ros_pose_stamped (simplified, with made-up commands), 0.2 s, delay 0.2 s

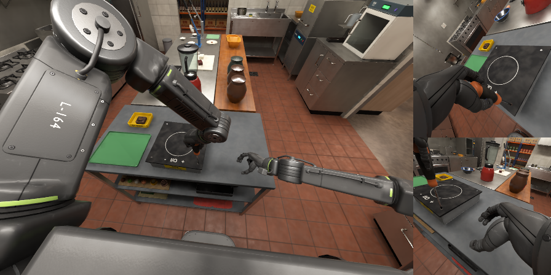R 416 -119 172, -10 52 -85, 98 21 1, 44, tips 13 11 105, 20 68 105, 6 68 105, -8 34 55, -18 33 50. L 451 82 255, 0 0 -100, -44 -90 0, 25, tips 13 -19 104, 20 -56 105, 5 -58 106, -9 -36 47, -18 -35 43. Base. Head 6 51. Camera 128 5 722, 62 6 -78, 10 -99 0
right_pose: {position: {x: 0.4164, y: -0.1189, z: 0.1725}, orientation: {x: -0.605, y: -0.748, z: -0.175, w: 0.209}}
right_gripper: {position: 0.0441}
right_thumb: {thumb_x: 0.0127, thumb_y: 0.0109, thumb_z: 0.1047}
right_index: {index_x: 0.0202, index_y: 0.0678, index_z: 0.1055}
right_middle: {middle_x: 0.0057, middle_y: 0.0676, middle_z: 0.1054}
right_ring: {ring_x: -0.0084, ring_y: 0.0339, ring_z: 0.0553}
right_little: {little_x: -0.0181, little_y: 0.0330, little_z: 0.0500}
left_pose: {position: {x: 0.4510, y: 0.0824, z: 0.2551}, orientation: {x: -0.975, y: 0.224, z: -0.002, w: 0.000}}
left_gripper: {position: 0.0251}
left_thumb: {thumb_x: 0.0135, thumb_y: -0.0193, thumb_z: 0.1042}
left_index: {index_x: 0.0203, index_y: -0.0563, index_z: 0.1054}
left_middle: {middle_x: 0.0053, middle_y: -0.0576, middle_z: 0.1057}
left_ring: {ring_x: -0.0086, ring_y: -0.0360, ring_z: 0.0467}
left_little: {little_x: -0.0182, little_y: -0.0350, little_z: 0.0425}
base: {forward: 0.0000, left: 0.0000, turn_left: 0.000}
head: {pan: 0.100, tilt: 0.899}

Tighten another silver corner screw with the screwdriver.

right_pose: {position: {x: 0.4168, y: -0.1185, z: 0.1725}, orientation: {x: -0.605, y: -0.748, z: -0.175, w: 0.208}}
right_thumb: {thumb_x: 0.0129, thumb_y: 0.0110, thumb_z: 0.1048}
right_ring: {ring_x: -0.0085, ring_y: 0.0339, ring_z: 0.0545}
right_little: {little_x: -0.0179, little_y: 0.0330, little_z: 0.0501}
left_pose: {position: {x: 0.4540, y: 0.0840, z: 0.2515}, orientation: {x: -0.818, y: 0.576, z: 0.000, w: 0.000}}
left_gripper: {position: 0.0102}
left_thumb: {thumb_x: 0.0152, thumb_y: -0.0383, thumb_z: 0.0992}
left_index: {index_x: 0.0192, index_y: -0.0470, index_z: 0.1022}
left_middle: {middle_x: 0.0054, middle_y: -0.0477, middle_z: 0.1017}
left_ring: {ring_x: -0.0087, ring_y: -0.0361, ring_z: 0.0465}
left_little: {little_x: -0.0179, little_y: -0.0349, little_z: 0.0425}
base: {forward: 0.0001, left: 0.0000, turn_left: 0.000}
